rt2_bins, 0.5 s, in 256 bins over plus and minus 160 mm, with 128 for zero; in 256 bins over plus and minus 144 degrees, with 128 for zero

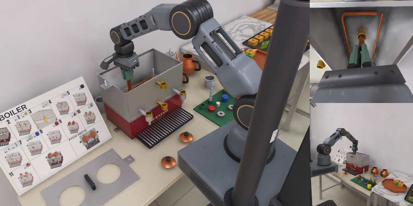R 598 137 984, 0 0 -100, 95 32 0, 6. Base. Camera -268 540 1604, 66 -40 -63, -55 -83 -5

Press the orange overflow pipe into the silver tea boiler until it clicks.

0 128 127 125 128 128 128 254 128 128 128
